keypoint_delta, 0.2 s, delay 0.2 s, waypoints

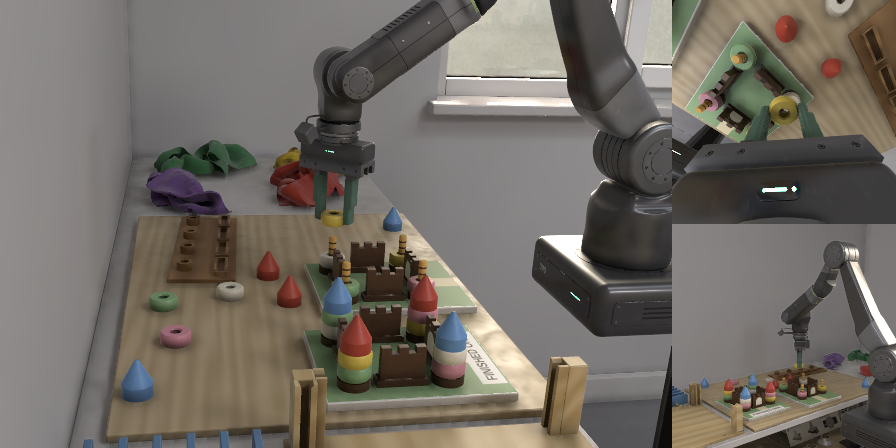R 15 386 1249, 0 100 0, -87 0 49, 40. Base. Camera 1339, 1 31 95, 100 -4 0

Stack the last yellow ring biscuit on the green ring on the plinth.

R520510420495500500505500500 B500500500
